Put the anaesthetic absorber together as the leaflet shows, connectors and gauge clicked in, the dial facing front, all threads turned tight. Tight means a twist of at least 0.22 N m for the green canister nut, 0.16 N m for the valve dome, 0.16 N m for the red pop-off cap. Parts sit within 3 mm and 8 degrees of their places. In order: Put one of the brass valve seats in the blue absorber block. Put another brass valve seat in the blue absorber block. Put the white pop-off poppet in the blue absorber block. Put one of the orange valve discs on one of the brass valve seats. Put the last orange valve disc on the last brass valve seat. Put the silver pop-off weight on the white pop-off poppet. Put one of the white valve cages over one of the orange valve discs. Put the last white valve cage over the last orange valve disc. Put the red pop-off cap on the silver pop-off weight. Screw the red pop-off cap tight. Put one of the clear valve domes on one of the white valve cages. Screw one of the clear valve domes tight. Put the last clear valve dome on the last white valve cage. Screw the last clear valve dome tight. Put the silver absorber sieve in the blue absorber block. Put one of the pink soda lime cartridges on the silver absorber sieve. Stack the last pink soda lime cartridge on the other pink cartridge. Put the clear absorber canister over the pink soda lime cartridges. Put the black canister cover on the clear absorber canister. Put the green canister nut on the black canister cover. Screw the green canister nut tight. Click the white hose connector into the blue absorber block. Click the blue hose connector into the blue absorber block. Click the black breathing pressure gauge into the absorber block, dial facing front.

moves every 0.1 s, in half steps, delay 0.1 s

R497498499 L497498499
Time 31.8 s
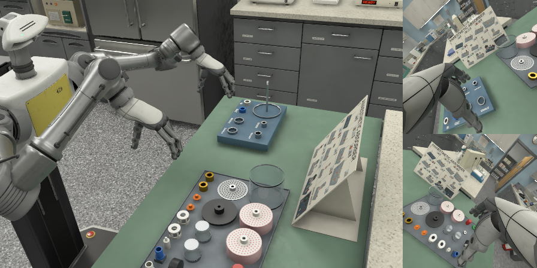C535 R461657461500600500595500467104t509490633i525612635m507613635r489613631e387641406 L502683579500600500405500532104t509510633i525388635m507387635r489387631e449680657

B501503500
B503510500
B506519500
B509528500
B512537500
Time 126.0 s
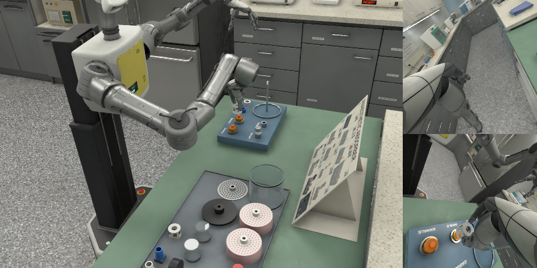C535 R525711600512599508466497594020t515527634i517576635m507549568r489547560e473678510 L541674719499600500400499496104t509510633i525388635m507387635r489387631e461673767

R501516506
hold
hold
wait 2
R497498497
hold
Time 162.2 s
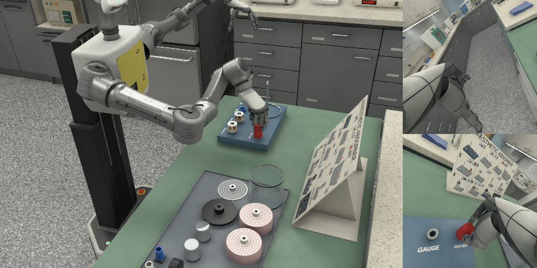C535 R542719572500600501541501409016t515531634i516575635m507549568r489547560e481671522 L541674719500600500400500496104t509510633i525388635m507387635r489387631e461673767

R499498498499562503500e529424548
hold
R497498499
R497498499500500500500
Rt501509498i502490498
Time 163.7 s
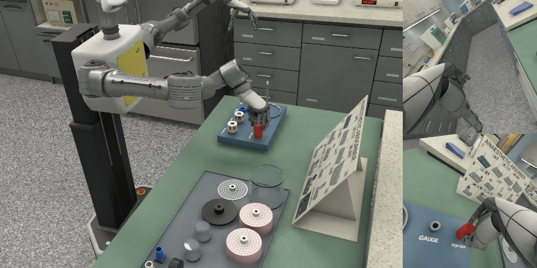C535 R542719572499600499586501449020t515527634i516578635m507548568r489547561e475647511 L541674719499600500400499496104t509510633i525388635m507387635r489387631e461673767

R497498499504400498500e445500428
R497496499504402498500m500499506r500498505
R497496497504402498500m500500505r500499505
R498496496504402498500m500500505r500499505e469468472
R498498496504414498500m500500502
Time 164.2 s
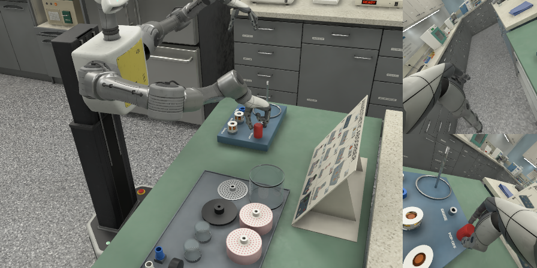C535 R542719572499600498592502540022t514524634i516578635m507547577r489544569e463643497 L541674719500600500400500496104t509510633i525388635m507387635r489387631e461674767

R501494497504430498500m500500502r500500502
R500496496502436499500m500500502
R501494497502438499500
R500496500502438499500
R497498499501438502500
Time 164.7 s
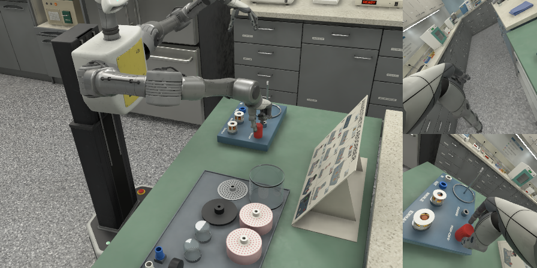C535 R543719572501600499551500586023t514524634i516578635m507547580r489544571e465638500 L541674719499600500400499496104t509510633i525388635m507387635r489387631e461674767

R497498499501428502500e529572516
R497498499501414502500
R496498502501404502500
R496498502501400502500e561546583
R496498500499400503500
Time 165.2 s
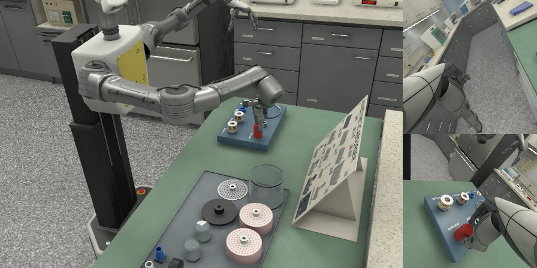C535 R543719572502600500472500596023t514524634i516578635m507547580r489544571e475654511 L541674719499600500400499496104t509510633i525388635m507387635r489387631e461674767

R496498500498400501500
R496500500498400501500e555510614
R496500500496400502500
R496496500496428502500
R496498500497468503500
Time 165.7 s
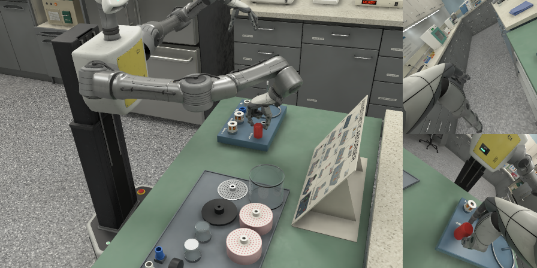C535 R543718572501600502409500541023t514524634i516578635m507547580r489544571e487657534 L541674719499600500400499496104t509510633i525388635m507387635r489387631e461674767

R494498496496492502500
hold
hold
hold
hold
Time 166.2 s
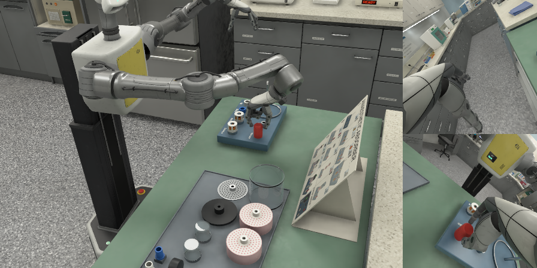C535 R542718572500600500408500538023t514524634i516578635m507547580r489544571e487657536 L541674719499600500400499496104t509510633i525388635m507387635r489387631e461674767

Rt500502500
R497498499t501504500i501496500
Rt501504500
Rt500504500
Rt500499500i500497500
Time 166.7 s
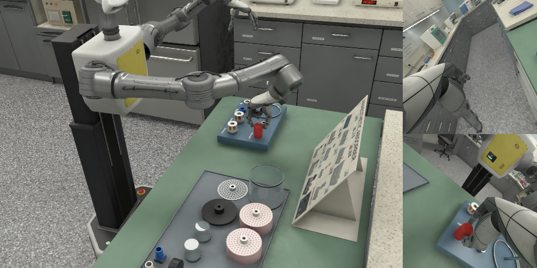C535 R543718572500600500408500538019t515526634i517575635m507547580r489544571e488657536 L541674719499600500400499496104t509510633i525388635m507387635r489387631e461674767

Rt499500500i500501500
Rt500505499i500496500r500500499
Rt501511498i501492498m500500497r500500497
R496500500500510500500t501513497i501489497
R496500500500546500500t501512497m500500496r500500497
R497498497500582500500t501513497i501490498m500500497r500500497e476498428
R496498495502596499500t501513497m500500497r500500497
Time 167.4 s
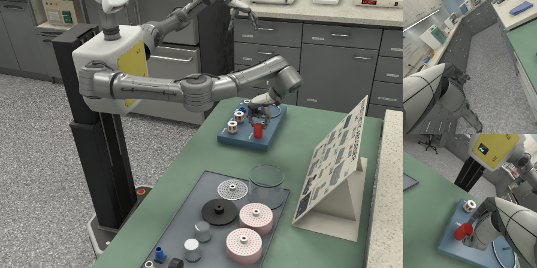C535 R543719572500600499425501566016t515528634i517573634m507547575r489544567e484657527 L541674719499600499400499496104t509510633i525388635m507387635r489387631e461673767

R494498496502600499500t501513497m500500497r500500497e454488402
R495498498502602499500t501513497m500500497r500501497
R495498498502600499500t501514497m500500497r500501497e445468417
R495498498504600498500t501514497m500500497r500501497
R494498501504598498500t501514497m500500497
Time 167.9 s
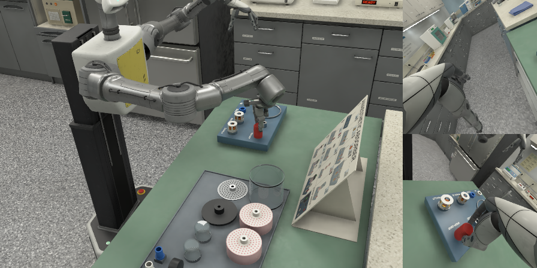C535 R543719571500600498510502600016t515527634i517572635m507547571r489545562e470649504 L541674719499600500400499496104t509510633i525388635m507387635r489387631e461674767

R494498501504582498500t501513497m500501498r500501498e467432475
R494498501501566497500t501514497m500501498
R494498502501562497500t501514497m500501499r499502499
R493498503502558499500t501514497m500501499e490464502
R491498504502556499500t501514497e488528477
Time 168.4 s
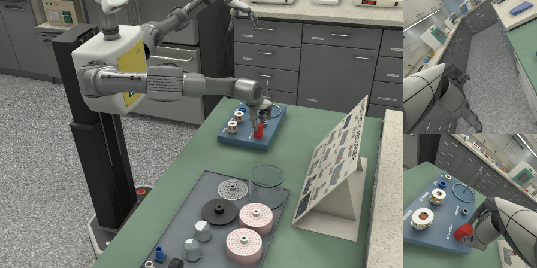C535 R543719571499600499569502572017t515527634i517572635m507548568r489547560e464631502 L541674719499600500400499496104t509510633i525388635m507387635r489387631e461674767

R493500503501556497500t501514497e492562471
R493500503501564497500t501514497
R493498505499580498500t501513497
R496500506500594500500t501512497i502489497
R498500505500600500500t501512497i502488497e541524539
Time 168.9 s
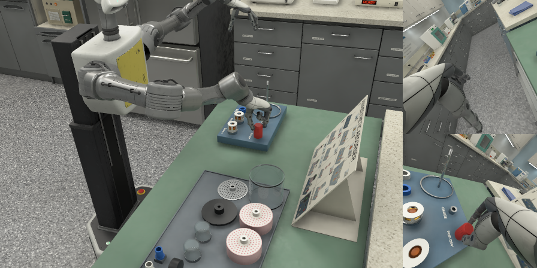C535 R542719571499600500599501511017t515529634i516574635m507549568r488547560e465645499 L541674719499600500400499496104t509510633i525388635m507387635r489387631e461674767

R498498505499600498500t501512497
R499498507497600499500t500512497e557506573
R499498507497600499500t500512497
R498500505498600501500t500512497e556496591
R500500504496600502500t500512497
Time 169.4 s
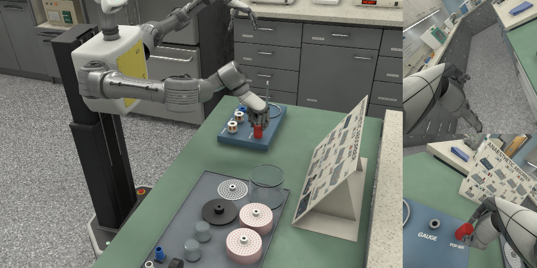C535 R542719571500600502567501425017t515529634i516574635m507549568r488547560e478646516 L541674719499600500400499496104t509510633i525388635m507387635r489387631e461673767

R500498504496600502500t500512497e545490594
R500498504496584502500t500512497e532470586
R500498504498544501500t500511497
Rt500511497
R500498500498502501500t500510497
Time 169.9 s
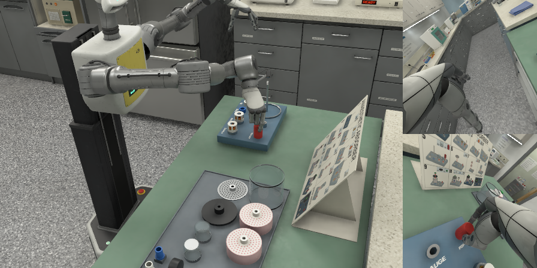C535 R542719572500600501515501401016t515530634i516575635m507549568r488547560e485643530 L541674719499600500400499496104t509510633i525388635m507387635r489387631e461673767

Rt500509498
Rt500510498i502486497
R498498501t500510498
Rt499510498i501487497
Rt499510497
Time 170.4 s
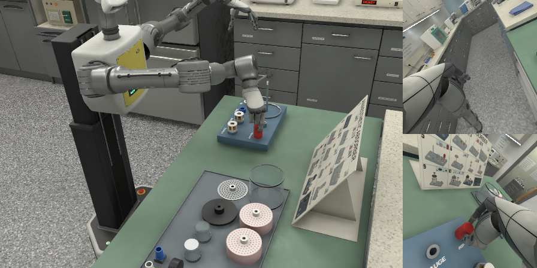C535 R542719571499600500515500401016t515530634i516575635m507549568r488547560e485643531 L541674719499600500400499496104t509510633i525388635m507387635r489387631e461673767

Rt499510498i502486497
Rt500507498i502490498
R500498500500498500500t500502500i501497500
R500498500502496499500t500499500i500501500
R500498500502496499500
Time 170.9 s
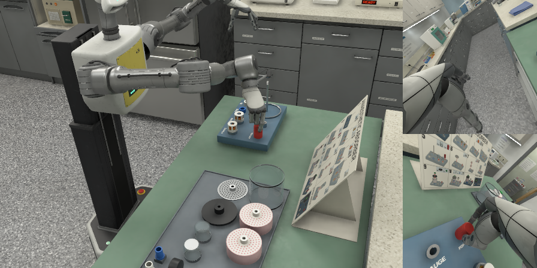C535 R542719572499600500516500401017t515529634i516576636m507549568r488547560e485642531 L541674719499600500400499496104t509510633i525388635m507387635r489387631e461673767

R499500498500486500500t500499500
R499500498500452500500t500499500i500500499
R497498497500418500500t500498500i500501500
R495496498501404497500e463482429
R495498498501400497500
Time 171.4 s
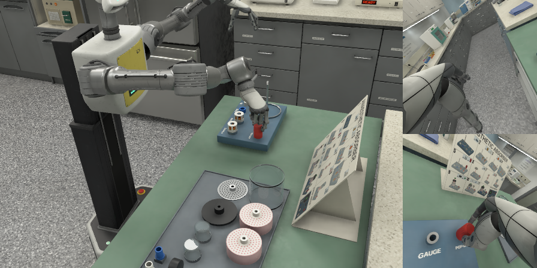C535 R543719572499600500564500423021t515527634i516578635m507549568r488547560e480640520 L541674719499600499400499496104t509510633i525388635m507387635r489387631e461673767

R497498497502400499500t500499500i500499500m500500501r500499501
R497498497502400499500t500498500m500499506r500498505e451502425
R497498497502400499500r500499505
R497498499502400499500t500498500m500500506r501499506e454496443
R497498497504402498500m500500506r501499505
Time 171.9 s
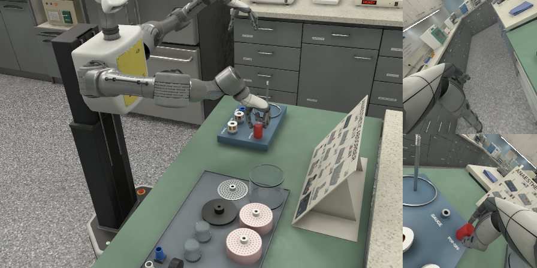C535 R542719572499600498600501507022t514525634i516578635m507548574r489545565e467639502 L541674719499600500400499496104t509510633i525388635m507387635r489387631e461674767

R497496497504406500500m500500502r500499505e476466484
R498498496504424500500m500500502r500499504
R499496498504444498500m500500502e505436533
R499496498502452499500m500499504r500499501e513434546
R503494497499454498500m500500502e513478525
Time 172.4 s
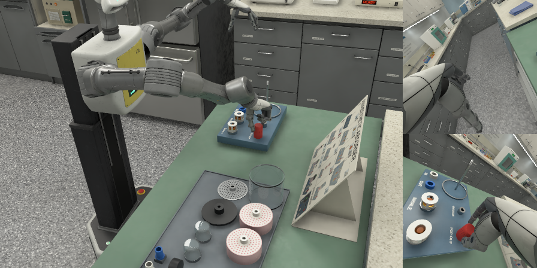C535 R542719572499600499573501568022t514524634i516578635m507547579r489544571e465625505 L541674719499600500400499496104t509510633i525388635m507387635r489387631e461674767

R501496497499452498500m500500502
R495498498500446500500
R495498498501442502500
R497498499501432502500
R496498502501414502500e540586528
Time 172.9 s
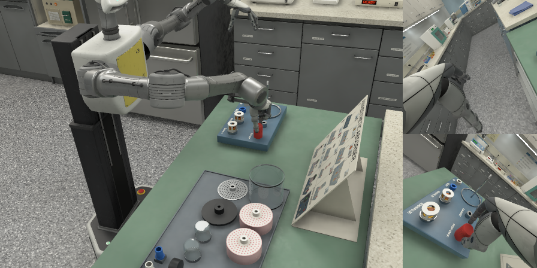C535 R543719571501600499529500596022t514524634i516578635m507547580r489543571e467642502 L541674719500600500400500496104t509510633i525388635m507387635r489387631e461673767

R496500500499404503500
R497500499498400501500e556554576
R497500497498400501500
R497498497499400503500e562524609
R495500498497400503500
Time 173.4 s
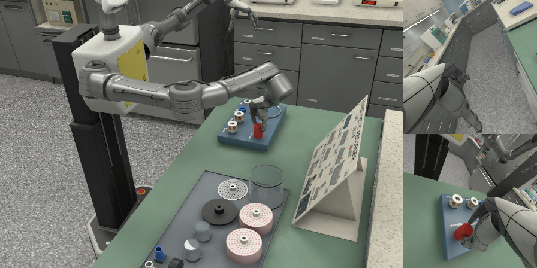C535 R543719572501600502440500580022t514524634i516578635m507547580r489543571e481655520 L541674719500600500400499496104t509510633i525388635m507387635r489387631e461673767

R496500500496400502500
R496500500496424500500
R495498498494464501500
hold
hold
